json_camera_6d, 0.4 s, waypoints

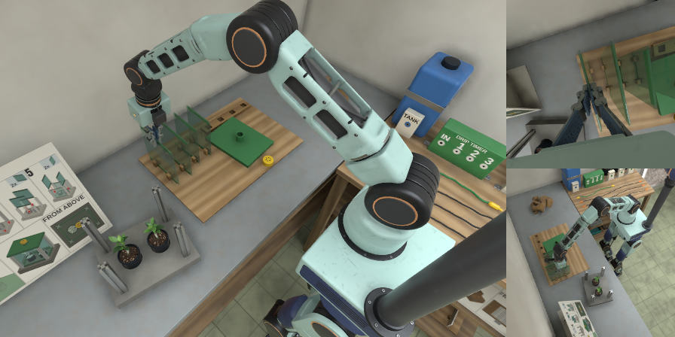R -306 -90 944, -18 51 84, 69 -54 48, 3. Base. Camera 869, 6 -62 -78
{"arm": {"position": [-0.306, -0.090, 0.944], "rotation": [-0.699, -0.667, 0.257, 0.692, -0.541, 0.478], "gripper": 0.003}, "base": [0.000, 0.000, 0.000]}

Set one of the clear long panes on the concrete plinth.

{"arm": {"position": [-0.303, -0.116, 0.899], "rotation": [-0.728, -0.643, 0.236, 0.660, -0.565, 0.495], "gripper": 0.000}, "base": [0.000, 0.000, 0.000]}
